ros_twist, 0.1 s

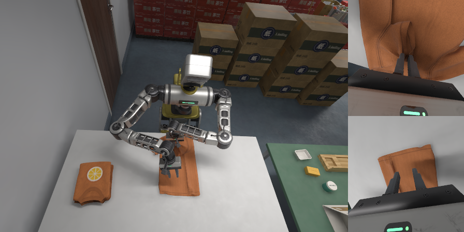R 485 -79 911, 31 25 -92, 0 -97 -26, 34. L 244 -49 830, 0 17 -98, 0 -98 -17, 11. Base. Camera 838 -180 1892, -62 9 -78, 2 99 10

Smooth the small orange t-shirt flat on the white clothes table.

right_twist: {linear: {x: -0.010, y: -0.055, z: 0.000}, angular: {x: -0.08, y: 0.07, z: -0.01}}
right_gripper: {position: 0.034}
left_twist: {linear: {x: -0.001, y: -0.007, z: 0.000}, angular: {x: 0.00, y: 0.00, z: 0.00}}
left_gripper: {position: 0.017}
cmd_vel: {linear: {x: 0.000, y: 0.000}, angular: {z: 0.00}}
